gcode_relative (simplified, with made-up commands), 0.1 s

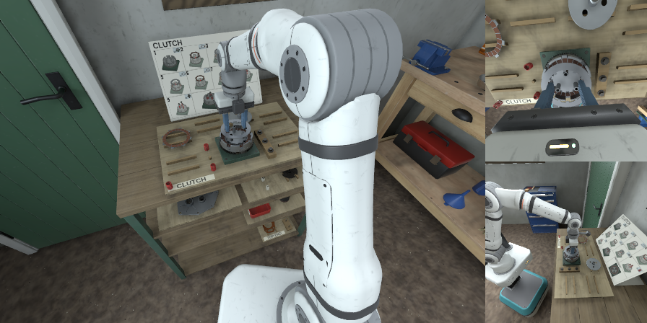R 548 234 116, -1 0 -100, 43 -90 0, 48. Camera 1 158 569, 65 6 -76, 10 -100 0

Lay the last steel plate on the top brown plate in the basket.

G91 G1 X0.0 Y-0.4 Z-7.2 A0.0 B0.0 C-0.3 S50.1
